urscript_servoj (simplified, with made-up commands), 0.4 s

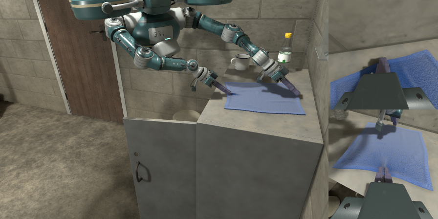R joints 62 -12 -99 64 38 -28 36, 350 248 916, 33 72 -61, 91 -42 0, 5. L joints 64 47 -83 48 34 -40 73, 522 499 927, 58 51 -64, 66 -75 0, 0. Torso joints 609. Camera 1237 -397 1435, -82 29 -49, 36 93 -7
right: servoj([1.0843, -0.2150, -1.7356, 1.1167, 0.6572, -0.4803, 0.6304])
right: rq_move(241)
left: servoj([1.1220, 0.8284, -1.4508, 0.8318, 0.5883, -0.6997, 1.2798])
left: rq_move(255)
set_torso([0.609])

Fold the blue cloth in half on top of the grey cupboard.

right: servoj([1.0852, -0.2131, -1.7395, 1.1166, 0.6641, -0.4865, 0.6283])
right: rq_move(237)
left: servoj([1.1149, 0.8269, -1.4505, 0.8312, 0.5824, -0.6957, 1.2878])
